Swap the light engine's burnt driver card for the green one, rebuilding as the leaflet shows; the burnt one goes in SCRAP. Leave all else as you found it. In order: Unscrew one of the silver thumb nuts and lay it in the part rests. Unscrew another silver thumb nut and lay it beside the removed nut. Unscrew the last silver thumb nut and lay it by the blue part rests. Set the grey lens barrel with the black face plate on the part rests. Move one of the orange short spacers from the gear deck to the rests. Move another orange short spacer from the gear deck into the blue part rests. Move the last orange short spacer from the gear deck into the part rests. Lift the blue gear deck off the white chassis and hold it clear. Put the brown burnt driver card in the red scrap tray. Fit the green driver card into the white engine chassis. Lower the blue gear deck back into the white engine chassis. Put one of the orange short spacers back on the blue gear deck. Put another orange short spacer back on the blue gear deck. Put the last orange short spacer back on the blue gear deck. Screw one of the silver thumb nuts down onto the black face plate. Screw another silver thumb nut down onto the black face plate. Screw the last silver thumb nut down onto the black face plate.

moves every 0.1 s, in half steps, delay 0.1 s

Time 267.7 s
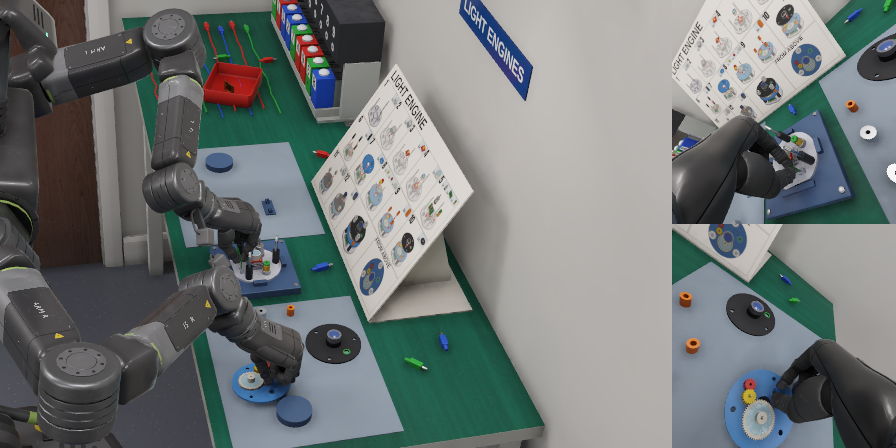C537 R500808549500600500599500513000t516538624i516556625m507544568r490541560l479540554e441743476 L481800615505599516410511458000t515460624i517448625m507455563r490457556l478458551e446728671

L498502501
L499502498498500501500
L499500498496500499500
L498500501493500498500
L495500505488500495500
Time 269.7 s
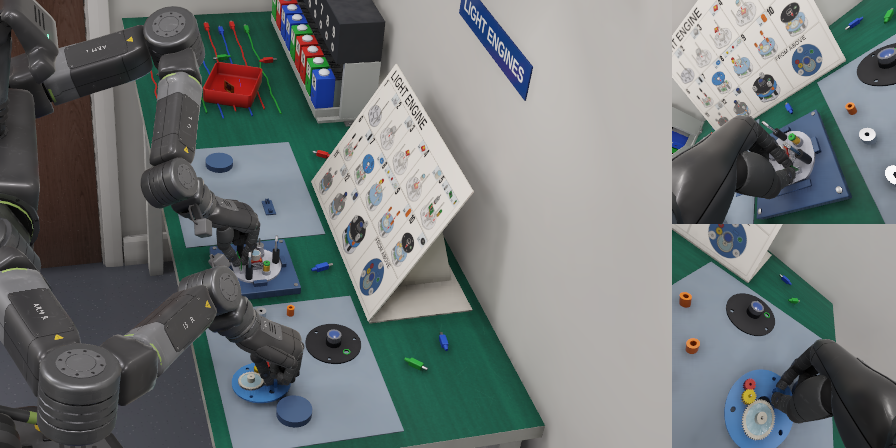C537 R500808549500600500599500513000t516538624i516556625m507544568r490541560l479540554e441743476 L481802615508600505410510457000t515460624i517448625m507455563r490457556l478458551e446730676

Lt500504500
hold
Li500497501
Lt499499500i500498500
Rt499504499i501495499 Li501498500
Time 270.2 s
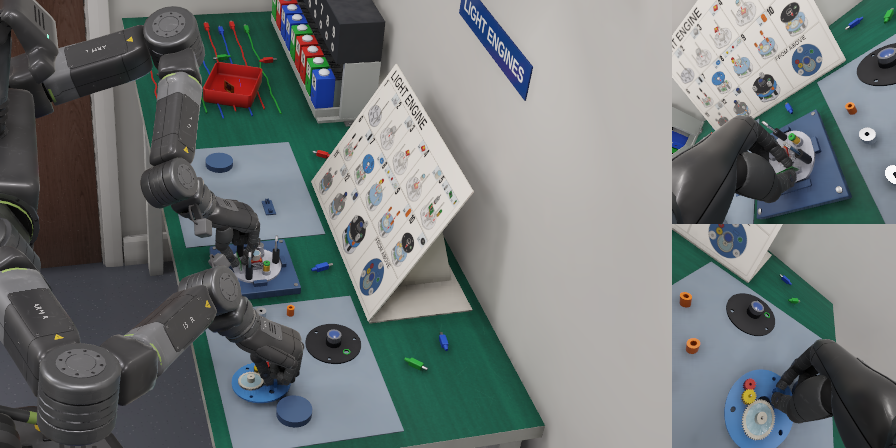C537 R500808549500600500599500513000t516538624i516556625m507544568r490541560l479540554e441743476 L481802615508600505410510457000t515464624i517445626m507455563r490457556l478458551e446730676

Lt500499500i501498500
hold
Li501499500
Lt500501501i501499500
hold
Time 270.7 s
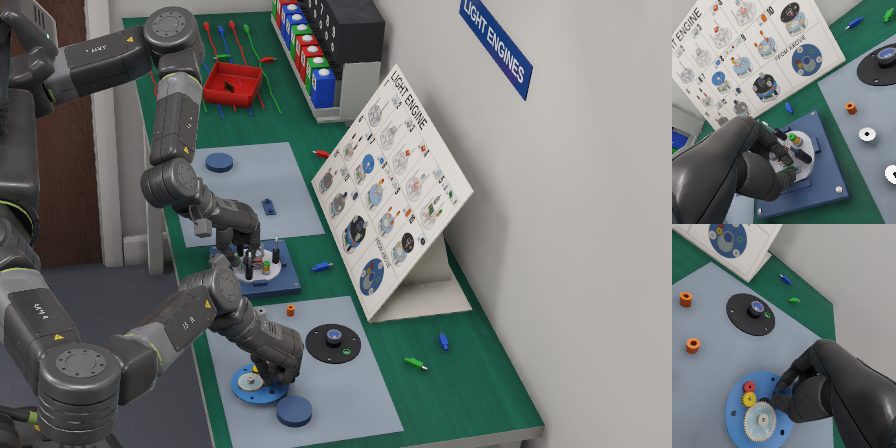C537 R500808549500600500599500513000t515538625i516555626m507544568r490541560l479540554e441743476 L481802615508600505410510457000t515462624i518443626m507455563r490457556l478458551e446730676

Li501500500
hold
hold
Li501500500
Lt501496500i498501500m499501512r500503510l501503509
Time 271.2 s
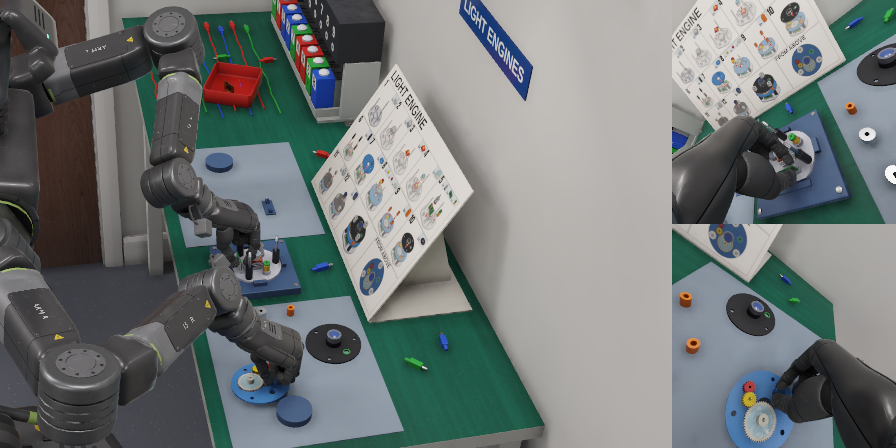C537 R500808549500600500599500513000t515538625i516555626m507544568r490541560l479540554e441743476 L481802615508600505410510457000t514463625i519443626m507455563r490457556l478458551e446730676

Lt501494500i497504500
Lt500494500m500500509
Li499505500l500500502
Rt501505498i500496498 Lt500496498i500504498
Lt501492497i501508497m500500497r500500498l500500498
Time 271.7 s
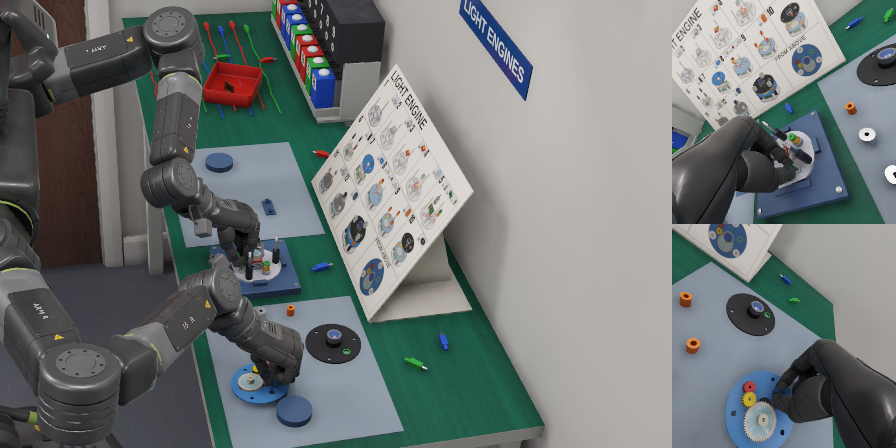C537 R500808549500600500599500513000t515538625i516555626m507544568r490541560l479540554e441743476 L481802615508600505410510457000t515459625i516445626m506456574r490460566l479461560e446730676

Lt502490496i502508496r500500497l501500497
Lt501490497m500500497
Li501508497m500500497r500500497l501499497
Lm500500497r500500497
Li501509497m500500497l500500498
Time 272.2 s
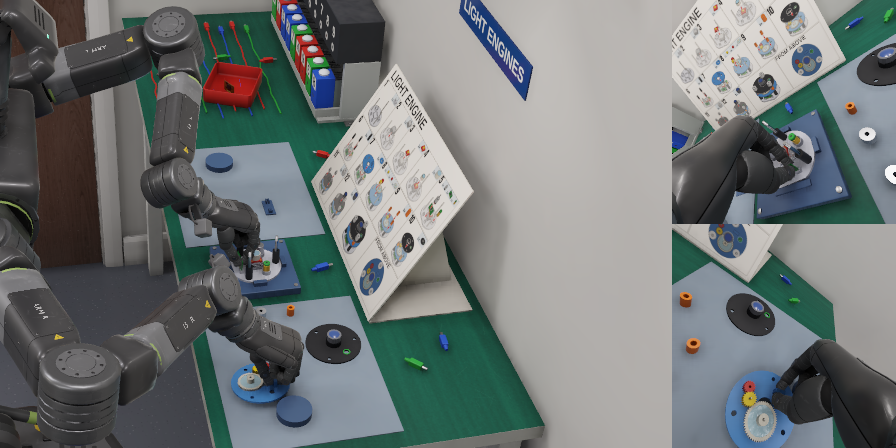C537 R500808549500600500599500513000t515538624i516555625m507544568r490541560l479540554e441743476 L481802615508600505410510457000t515457624i516445625m506456570r490460562l479460556e446730676

L496498501t501492497m500500497r500500497l500500498
hold
Lm500500497r500499497l500499498
L496498501
Lm500500497l500499498
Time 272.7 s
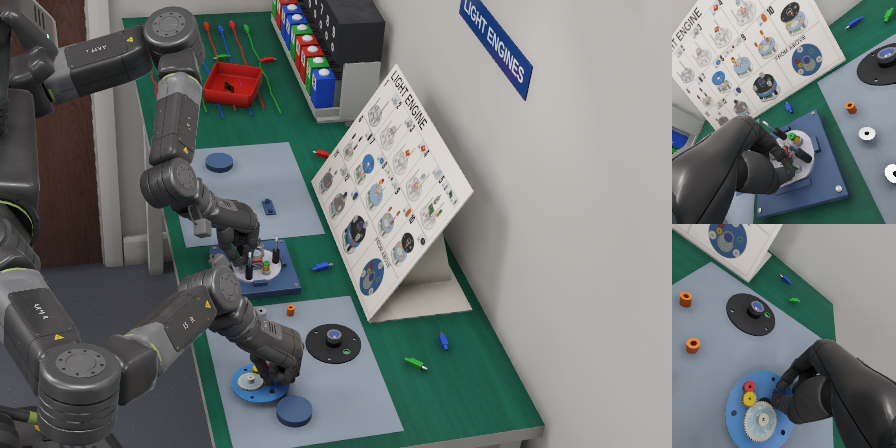C537 R500808549500600500599500513000t515538624i516555625m507544568r490541560l479540554e441743476 L481802615508600505410510457000t515458624i516446625m506456565r490459558l479460553e446730676

hold
Lt500503500i500498500m500499498r500499499
Lt501502500
hold
L498498501t501502500i500499500
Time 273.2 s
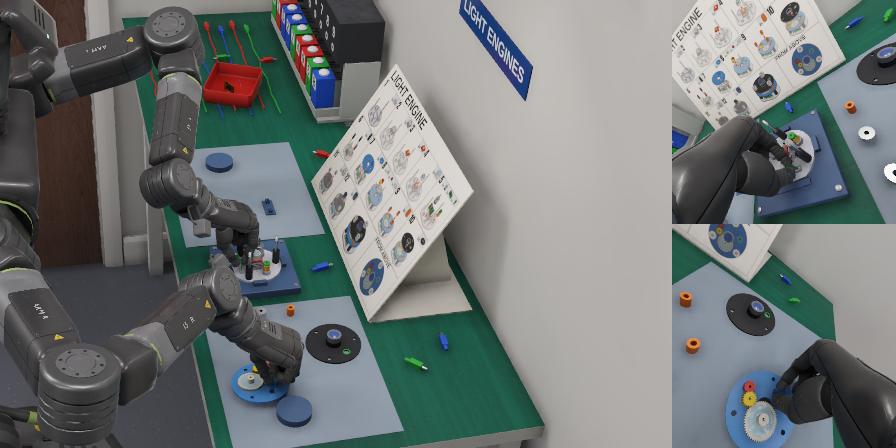C537 R500808549500600500599500513000t515538624i516555625m507544568r490541560l479540554e441743476 L481802615508600505410510457000t515460624i516444625m507455563r490458556l478459551e446730676

Lt500501500
Li500501500
Lt499501500i501500500
hold
Lt500502500i501498500
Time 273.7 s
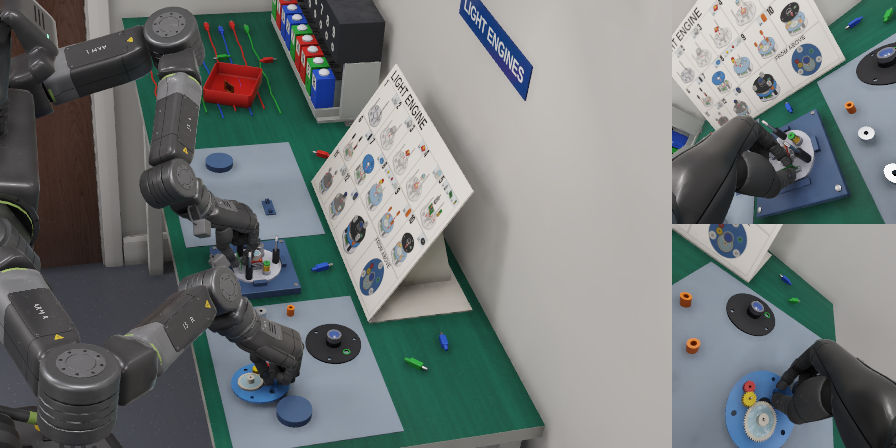C537 R500808549500600500599500513000t515538624i516555625m507544568r490541560l479540554e441743476 L481802615508600505410510457000t515461624i517444625m507455563r490458556l478459551e446730676

Lt500501500i501499500
Lt500501500
Li501500500
hold
Li501500500
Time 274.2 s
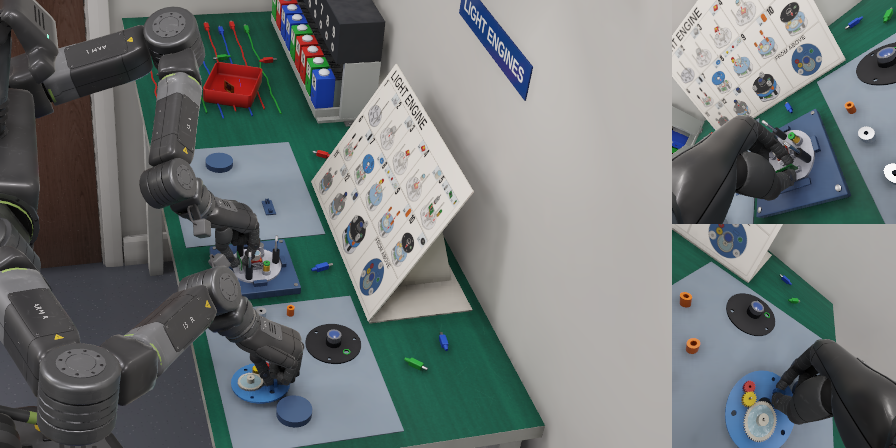C537 R500808549500600500599500513000t515538624i516555625m507544568r490541560l479540554e441743476 L481802615508600505410510457000t515463624i518443625m507455563r490458556l478459551e446730676

R498494501 L498490501
R498490501 L498478501i501500500
R498486501 L499462502
R497484503 L497452503i501500500
R496478507 L496448501
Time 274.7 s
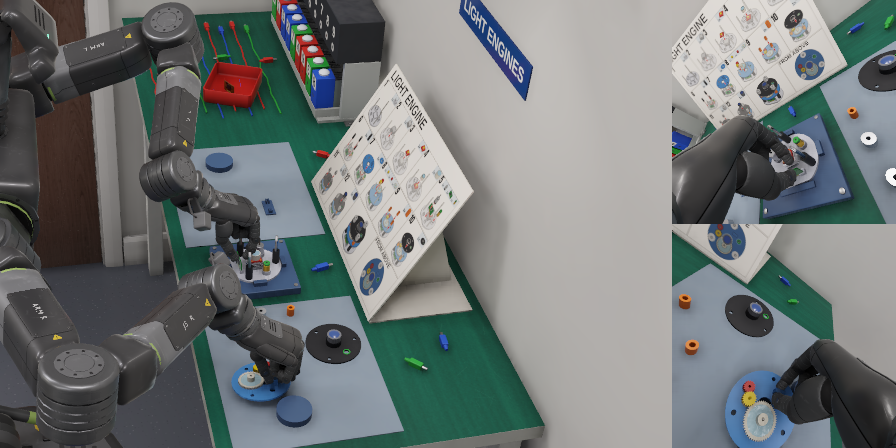C537 R500806549500600500599500513000t515538624i516555625m507544568r490541560l479540554e440743476 L481797615508600505410510457000t515463624i520443625m507455563r490458556l478459551e445728677

R497468518500498500500t502504499 L498446501i501500500
R495460541 L497452505499506496500
R493456571502496501500 L493460512498518492500e479476529
R489456596502496501500 L488472524498528486500
R489454609505496503500 L485482537498534484500
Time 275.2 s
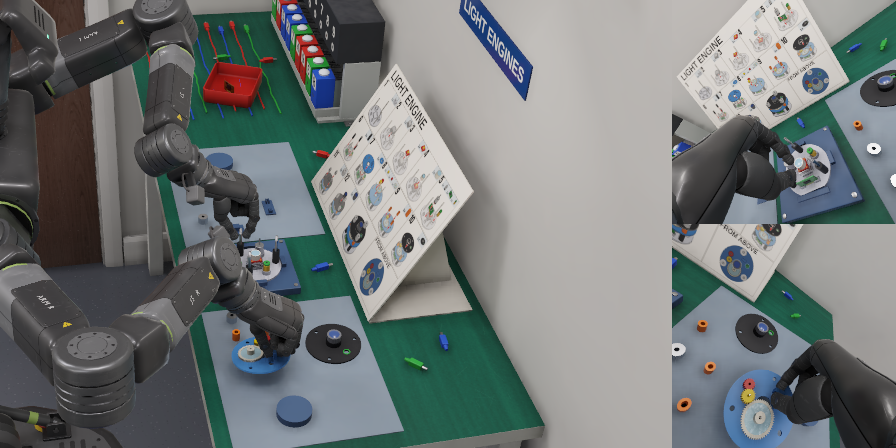C537 R499798559499600501599500515000t516538624i516555625m507544568r490541560l479540554e445739480 L480786616512599504408512464000t515463624i521443625m507455563r490458556l478459551e441722680

R487454611e566444579 L481492545498534484500
R489452609504496501500e556444584 L480494547500534484500
R489454609504496501500 L478496550499536482500
R489460611505496503500 L480496549497536482500
R488468615503496503500 L481496551498536484500e424526594
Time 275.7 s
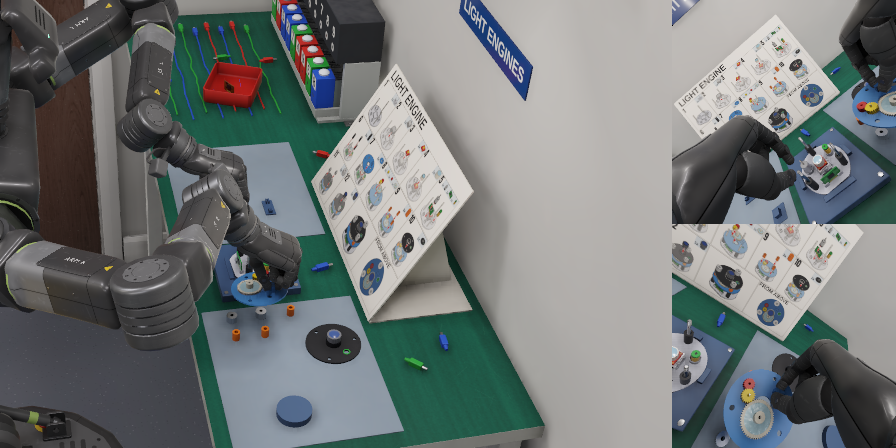C537 R496787586498600504598501518000t516538624i516555625m507544568r490541560l479540554e461726500 L477785627527596497404527492000t515463624i521443625m507455563r490458556l478459551e431723700

R488480615502494501500t499505499 L480496549498534484500e417526589
R488490613504496501500 L478496550500536484500
R488496605504496501500e528488594 L478496550498536484500
R491502581504498501500e520496580 L481496551498536484500
R494512552 L481496551497536482500
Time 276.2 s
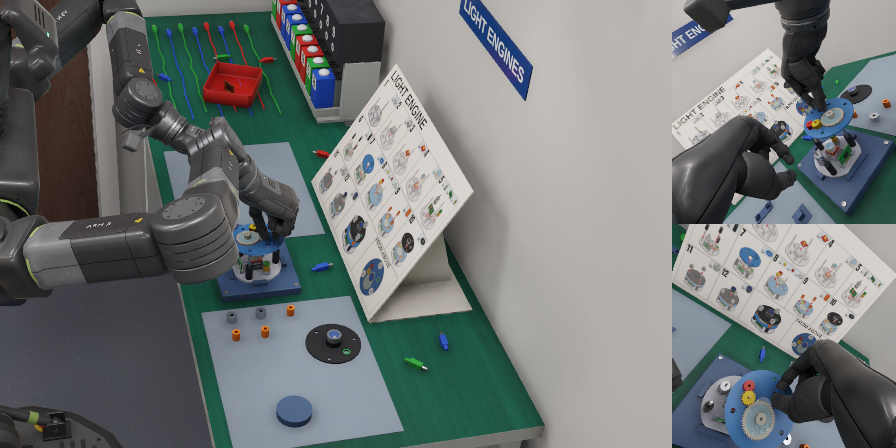C537 R494784614496600506598503522000t515538625i516555625m507544568r490541560l479540554e471720525 L473784639537592485411540521000t515463624i521443625m507455563r490458556l478459551e409730722

R496516522502498499500t501505498 L482496547500534484500
R499510504502498499500 L484496546500534484500
L486494539498530486500
L488496530497524488500
L492496517498516492500
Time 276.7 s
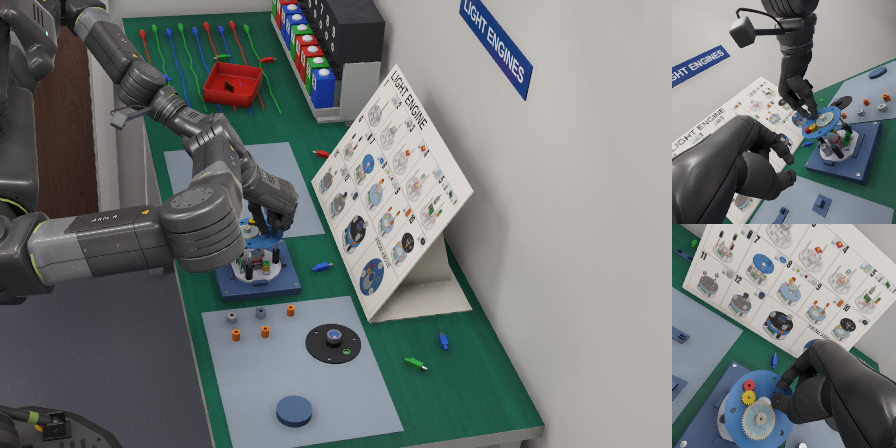C537 R493787619496600508597503523000t516538624i516555625m507544568r490541560l479540554e473721532 L469783651544586473426551543000t515463624i521443625m507455563r490458556l478459551e382739733

hold
hold
hold
hold
hold
R497498497 L496498495
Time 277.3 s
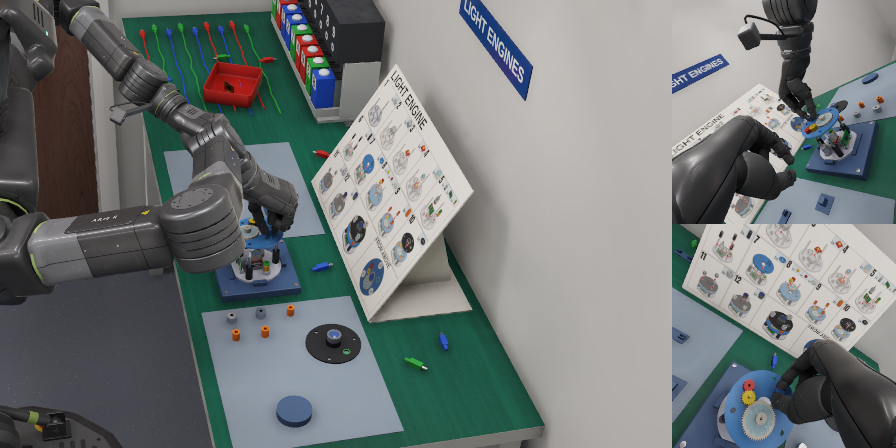C537 R493787619496600508597503523000t516538624i516555625m507544568r490541560l479540554e473721532 L468783652544585470429553547000t515463624i521443625m507455563r490458556l478459551e378740734

hold
L498498494
hold
hold
hold
R499498496502498501500 Lt500507500i494494500m500501512r500502510l501502508
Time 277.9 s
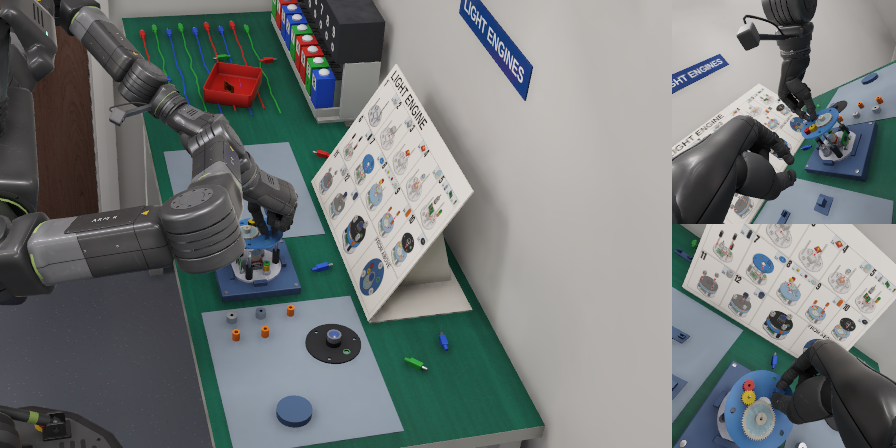C537 R493787619496600508597503523000t516538624i516555625m507544568r490541560l479540554e473721531 L468783652544585470429553547000t515463624i521443625m507455563r490458556l478459551e378740734

R499500496503496503500 Lt501512500i496488500
R501502496504496505500 Lt500517500i496484500
R501502496505496505500 Lt500518500i498482500m500500502r500500502l500500502
R501502496506496507500 Lt500517500i499483500
R499502496505494505500 Li499489500
